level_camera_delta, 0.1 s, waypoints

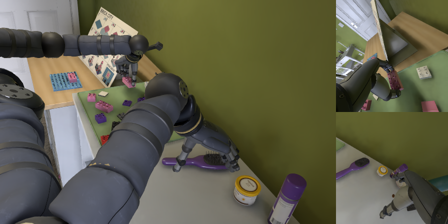R 115 442 465, 0 100 1, 96 0 28, 96, tips 15 -12 123, 21 106 124, 4 106 125, -13 107 122, -28 104 102. L -117 587 1104, 1 100 0, 55 0 -83, 57, tips 15 -10 125, 24 -82 125, 6 -82 125, -10 -41 58, -21 -40 53. Base. Camera 1492, 5 56 83, 100 -9 0

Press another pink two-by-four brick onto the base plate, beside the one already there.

R499499501500500500500 L458474494500500501485t504457488i498523496m500522494r499500499l500500499 B500500500
